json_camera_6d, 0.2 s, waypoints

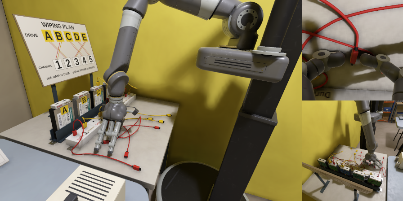R -170 168 715, -9 94 33, -18 31 -93, 23, tips 0 -25 158, 30 124 157, 0 22 160, -30 120 161. Base. Camera 454, 8 -92 -39
{"arm": {"position": [-0.170, 0.168, 0.715], "rotation": [0.979, 0.143, -0.144, -0.183, 0.314, -0.931], "gripper": 0.023, "thumb": [0.000, -0.025, 0.158], "index": [0.030, 0.124, 0.157], "middle": [0.000, 0.022, 0.160], "ring": [-0.030, 0.120, 0.161]}, "base": [0.000, 0.000, 0.000]}

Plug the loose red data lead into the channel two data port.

{"arm": {"position": [-0.168, 0.169, 0.712], "rotation": [0.950, 0.186, -0.250, -0.297, 0.296, -0.908], "gripper": 0.024, "thumb": [0.000, -0.025, 0.158], "index": [0.030, 0.125, 0.157], "middle": [0.000, 0.022, 0.160], "ring": [-0.030, 0.123, 0.158]}, "base": [0.000, 0.000, 0.000]}
